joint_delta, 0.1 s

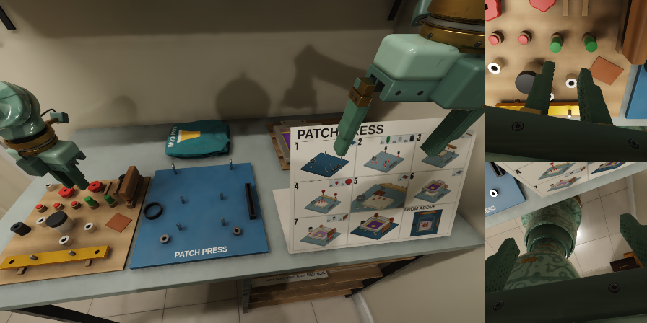R joints 141 47 -97 118 -96 120 -149, 375 -186 324, 0 0 -100, 1 -100 0, 110. L joints 121 72 -116 104 125 -100 55, 462 412 120, 0 1 -100, -11 -99 -1, 26. Torso joints 271. Base. Camera 175 1 489, 71 1 -71, 2 -100 0

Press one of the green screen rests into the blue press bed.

R501499499500500502499500 L456503501479452550454500 B500500500
